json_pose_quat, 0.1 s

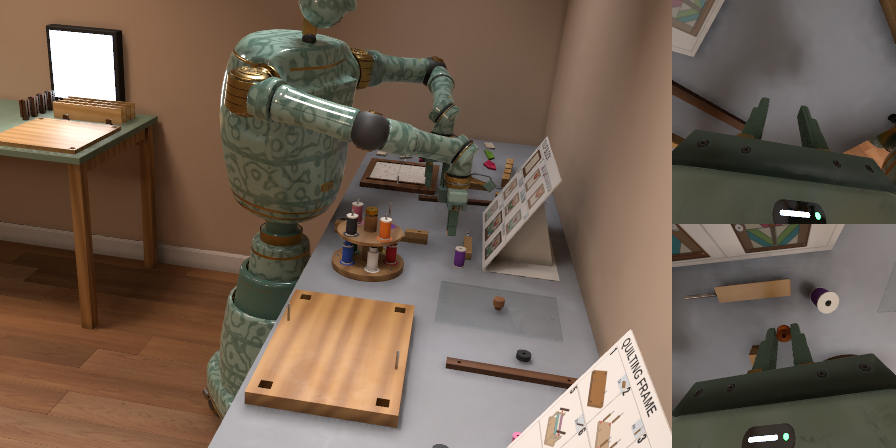R 497 79 75, 1 -1 -100, 50 -86 1, 19. L 339 301 110, -1 0 -100, -57 -82 1, 41. Base. Camera 1156 -1558 778, -49 79 -38, 83 55 6
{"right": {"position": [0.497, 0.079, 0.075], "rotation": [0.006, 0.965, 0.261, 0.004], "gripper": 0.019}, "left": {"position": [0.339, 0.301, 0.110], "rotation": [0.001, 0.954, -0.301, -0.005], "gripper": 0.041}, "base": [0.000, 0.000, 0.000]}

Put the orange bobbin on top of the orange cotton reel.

{"right": {"position": [0.489, 0.057, 0.116], "rotation": [0.004, 0.967, 0.256, -0.001], "gripper": 0.014}}
